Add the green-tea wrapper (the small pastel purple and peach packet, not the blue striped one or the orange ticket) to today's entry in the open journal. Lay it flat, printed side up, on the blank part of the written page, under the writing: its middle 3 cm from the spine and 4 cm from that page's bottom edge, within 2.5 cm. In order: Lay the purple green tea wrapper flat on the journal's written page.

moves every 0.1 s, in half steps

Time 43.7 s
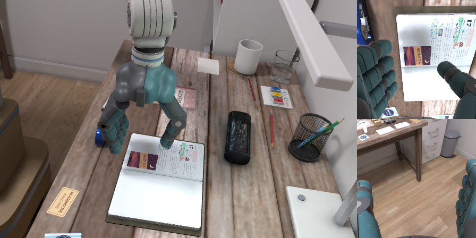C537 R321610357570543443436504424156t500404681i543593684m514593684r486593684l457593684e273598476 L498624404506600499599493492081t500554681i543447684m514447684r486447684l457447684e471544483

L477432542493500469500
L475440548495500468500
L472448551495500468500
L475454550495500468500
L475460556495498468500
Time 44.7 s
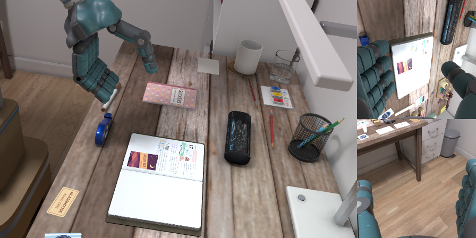C537 R321610357570543443436504424156t500404681i543593684m514593684r486593684l457593684e273598476 L485604429561579489579438495089t500559680i543444684m514444684r486444684l457444684e472490485

L481482559496500480500e522562559
L483486550498500485500e524580571
L486490539500500489500e516570559
L492492523e508544535
Le503522517
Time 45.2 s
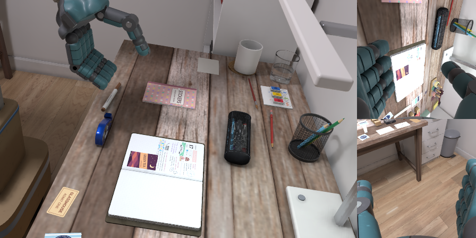C537 R321610357570543443436504424156t500404681i543593684m514593684r486593684l457593684e273597476 L481602439570570487571429497089t500559680i543444684m514444684r486444684l457444684e476504498

hold
hold
hold
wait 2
L500496506
hold
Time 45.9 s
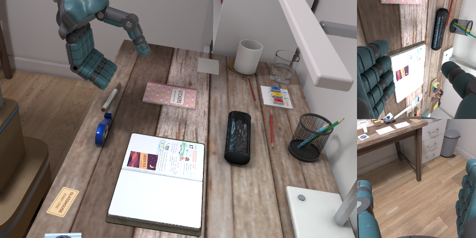C537 R321610357570543443436504424156t500404681i543593684m514593684r486593684l457593684e273597476 L481602439570570488571429497089t500559680i543444684m514444684r486444684l457444684e476504498

hold
L500494503
hold
hold
hold
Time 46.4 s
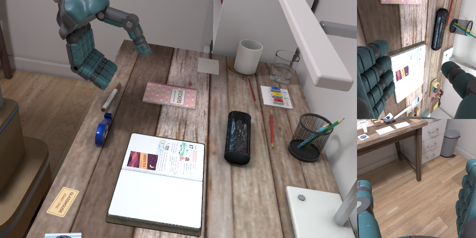C537 R321610357570543443436504424156t500404681i543593684m514593684r486593684l457593684e273597476 L482602439570570488571429497089t500559680i543444684m514444684r486444684l457444684e476504498

hold
hold
hold
hold
hold
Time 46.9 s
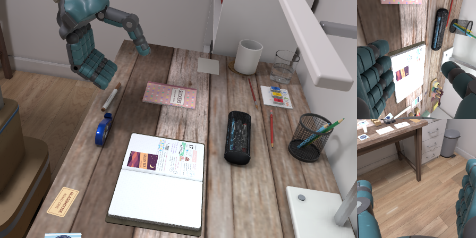C537 R321610357570543443436504424156t500404681i543593684m514593684r486593684l457593684e273597476 L482602439570570488571429497089t500559680i543444684m514444684r486444684l457444684e476504498

done
